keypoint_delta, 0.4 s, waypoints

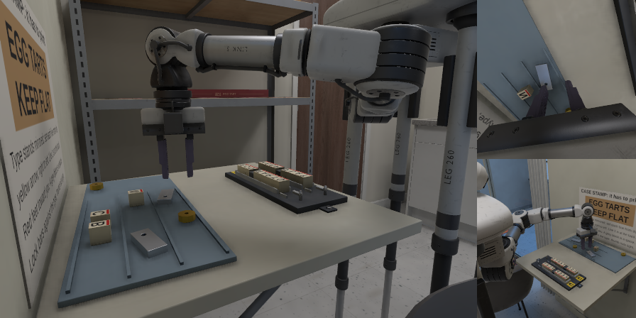R -120 128 532, 1 100 0, 98 -1 18, 35. Base. Camera 194, 0 20 98, 100 2 0

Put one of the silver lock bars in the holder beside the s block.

R475510496497500503497501498 B500500500
